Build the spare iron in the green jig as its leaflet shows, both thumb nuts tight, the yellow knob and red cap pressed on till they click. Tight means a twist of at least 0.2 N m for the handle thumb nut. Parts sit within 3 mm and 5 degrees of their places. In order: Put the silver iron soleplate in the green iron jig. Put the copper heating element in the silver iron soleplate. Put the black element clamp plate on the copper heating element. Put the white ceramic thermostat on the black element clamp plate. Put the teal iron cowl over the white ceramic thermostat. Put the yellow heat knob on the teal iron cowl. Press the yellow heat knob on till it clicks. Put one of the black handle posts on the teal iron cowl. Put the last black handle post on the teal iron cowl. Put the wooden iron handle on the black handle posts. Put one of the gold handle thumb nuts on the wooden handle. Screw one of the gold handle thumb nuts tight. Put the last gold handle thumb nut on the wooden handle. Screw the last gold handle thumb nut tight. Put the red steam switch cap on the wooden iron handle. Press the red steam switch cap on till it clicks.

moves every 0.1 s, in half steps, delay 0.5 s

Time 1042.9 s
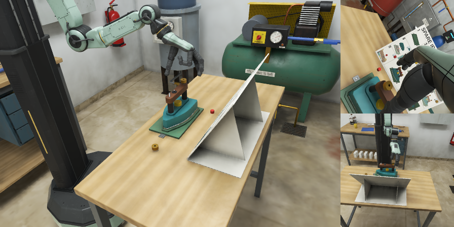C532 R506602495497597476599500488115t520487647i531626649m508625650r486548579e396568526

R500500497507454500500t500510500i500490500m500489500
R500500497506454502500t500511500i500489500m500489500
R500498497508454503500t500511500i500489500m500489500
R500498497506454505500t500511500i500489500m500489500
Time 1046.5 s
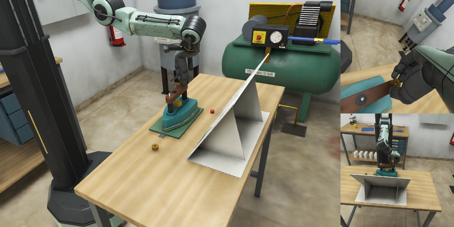C532 R506609494500600500482500598020t520537648i531576649m508576649r486549579e439537500

Rr500501497
R499500504500504500500
R499500504500524500500r500501497
R499500504500544500500
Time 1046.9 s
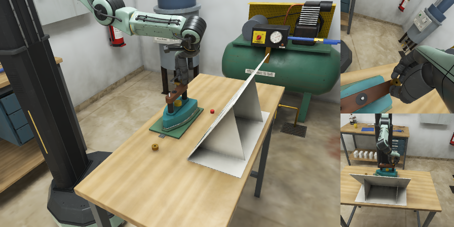C532 R506610493500600500482500598014t520540648i531573649m507574648r486549573e439537499

R499500504500562500500
R499500504500572500500r500501499
R499500504501578498500
R499500504501582498500
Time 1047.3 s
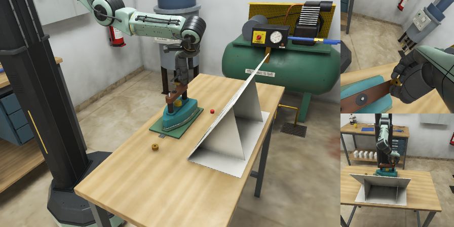C532 R506610493500600500486500599014t520540648i531573649m508574648r486550570e439538500

R500500503500582497500
R502500504498582499500
R502500504500580500500
R503500502500576497500
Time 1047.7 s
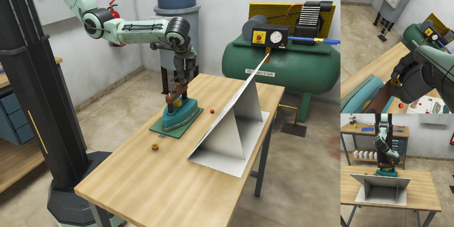C532 R506610493499600499527501596014t519540647i531573649m508574648r486551568e427549502

R503500502500570497500
R502500501498568499500
R502500501498566499500
R502500501498564499500
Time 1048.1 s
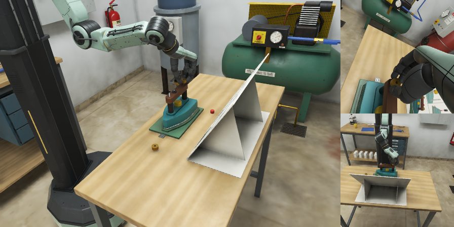C532 R505610494499600500582501557014t519540647i531573649m508574648r486551568e410561510

R503500500498560499500
R503500500498560499500
R503500500500560500500
R503500500500560500500
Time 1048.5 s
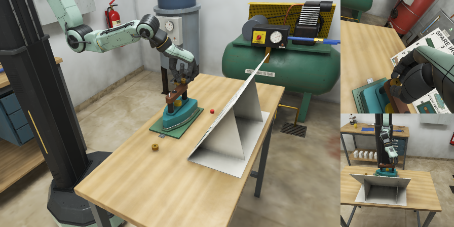C532 R505610494499600500600501507014t519540647i531573649m508574648r486551568e399567519

R501500498499562502500
R501500498499564502500
R501500498497566500500
R501500498500568500500
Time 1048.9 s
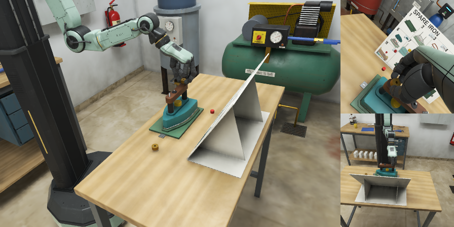C532 R505610494500600500592500461014t519540647i531573649m508574648r486551568e395569524

R500500497500572500500
R500500497499576502500
R500500497500578503500t503522493i498490497
R500500497500580503500t501511497i499495499m500496499
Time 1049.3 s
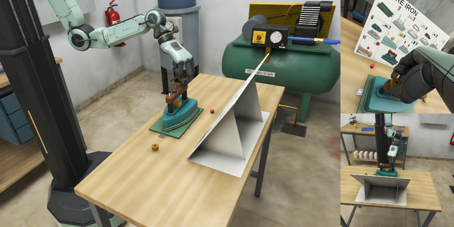C532 R506610494500600500563500423014t519540647i531573649m508574648r486551568e398568527

R500500497500578503500t500499500i500501500m500499500
Rm500501500
R497500498500490503500
R496500499502450501500t501501500i500501500m500501500
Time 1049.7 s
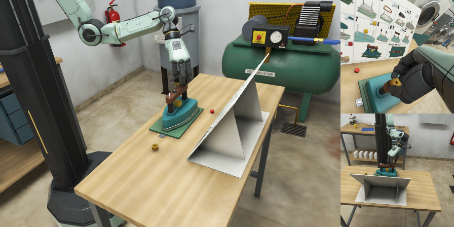C532 R506610494501600500513499401014t519540647i531573649m508574648r486551568e410564529

R497500500502428501500t500500499i500502500m500502500
R498500499500418500500i500502500m500503500
R498500499500420500500t499500499i500502500
R500502500500422500500i500501500m500501500
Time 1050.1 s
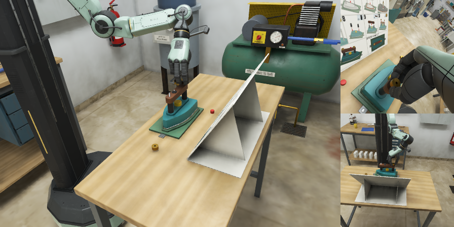C532 R506610494501600499473499404018t519537648i531574649m508574649r486551568e424556529

R500500500501426498500
R500500500501430498500i500499500m500499500
R500500500501434498500
R500500500501436498500
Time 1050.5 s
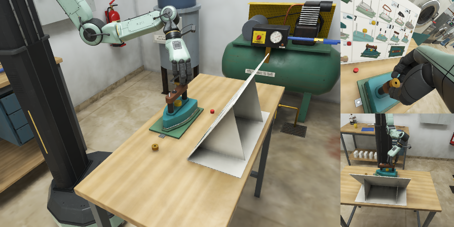C532 R506610494500600500526500403022t520535647i531576649m508577649r486551568e411563529

R500500500501438498500
R501500498501440498500
R501500498501440498500
R500500500501438498500
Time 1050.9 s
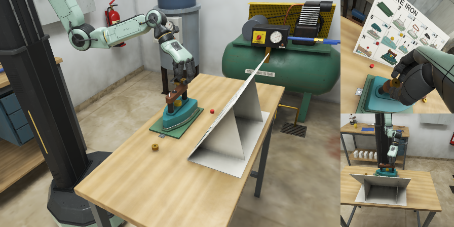C532 R506610494499600500568500427022t519536647i531577649m508577649r486551568e399568527

R500498500500436500500
R500500500500436500500
R501500498503434500500
R501500498503432500500
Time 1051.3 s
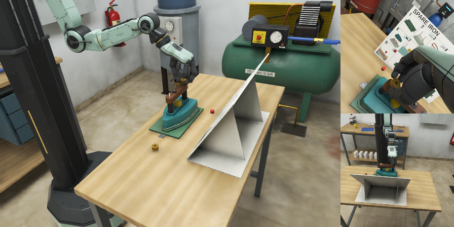C532 R506610494500600500594500466021t519536647i531576649m508577649r486551568e395569524

R501498498502428501500
R500498500502424501500
R503498500502420501500t500499501i500501500m500501500r500499502
R502498501502418501500r500499503
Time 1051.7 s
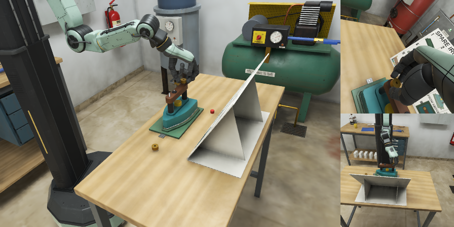C532 R506610494500600499598500519021t519536647i531576649m508577649r486551568e398567519

R500498500502418501500
R500498500502420501500t500497501i500500501m501499501r500498511
R500496500502422501500i500498501m501497501
R502496501502428501500
